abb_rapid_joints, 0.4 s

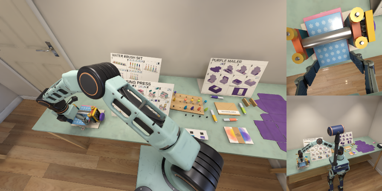R joints -57 64 28 67 -31 56 88, 230 597 83, 1 0 -100, 1 -100 0, 99. Torso joints 427. Base. Head 6 53. Camera -6 143 755, 60 6 -80, 11 -99 0
MoveAbsJ [-56.6,63.7,28.2,67.3,-31.2,55.8,88.1], vmax, fine, tool0;
g_MoveTo 99.3;
Set_torso [427.1];
Set_base [0.0,0.0,0.0];
Set_head [6.1,53.1];

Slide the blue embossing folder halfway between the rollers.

MoveAbsJ [-55.0,64.7,29.7,65.9,-32.1,57.1,87.1], vmax, fine, tool0;
g_MoveTo 91.3;
Set_base [0.0,-0.3,0.0];
